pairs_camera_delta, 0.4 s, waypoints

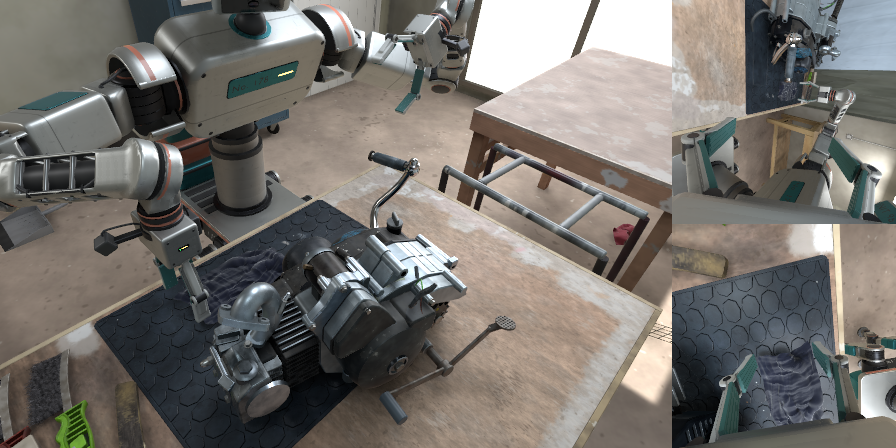R -268 128 781, -3 77 64, -72 -46 52, 94. L 116 -301 982, -60 78 -16, -42 -48 -77, 144. Camera 654, 3 -77 -64

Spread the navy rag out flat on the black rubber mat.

R: position x=+13 y=-1 z=+18 rotation rx=+0.4 ry=+0.0 rz=-0.2 grip=-72 | L: position x=+0 y=+1 z=+0 rotation rx=+0.2 ry=+0.4 rz=+0.2 grip=+1
